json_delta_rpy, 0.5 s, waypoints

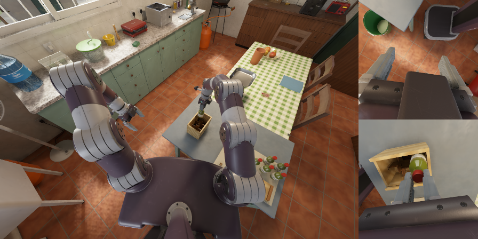R 578 -107 233, -1 0 -100, 86 -51 -1, 23. L 361 301 306, -5 -40 -92, -99 14 0, 94. Base. Camera 12 9 950, 52 6 -85, 11 -99 0

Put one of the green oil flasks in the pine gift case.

{"right": {"position": {"x": -0.8, "y": -0.1, "z": -74.1}, "rotation": {"roll": 0.0, "pitch": -0.2, "yaw": 0.0}, "grip": 0.00}, "left": {"position": {"x": 0.0, "y": 0.3, "z": -0.1}}}
